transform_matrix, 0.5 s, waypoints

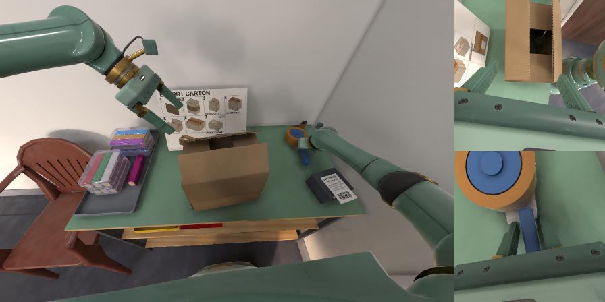R 598 -468 27, 46 -14 -88, -27 -96 1, 36. L 481 93 377, -7 -57 -82, -99 13 0, 100. Base. Head -7 50. Camera 129 -9 630, 64 -8 -77, -12 -99 0
right matrix: 0.844 -0.272 0.461 0.598 -0.235 -0.962 -0.137 -0.468 0.481 0.008 -0.877 0.027; gripper: 0.036
left matrix: -0.105 -0.992 -0.070 0.481 -0.812 0.126 -0.570 0.093 0.575 -0.003 -0.818 0.377; gripper: 0.100
base: 0.000 0.000 0.000
head: -0.121 0.872

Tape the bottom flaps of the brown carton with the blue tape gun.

right matrix: 0.623 -0.273 0.733 0.603 -0.163 -0.962 -0.219 -0.470 0.765 0.016 -0.644 0.025
head: -0.118 0.872
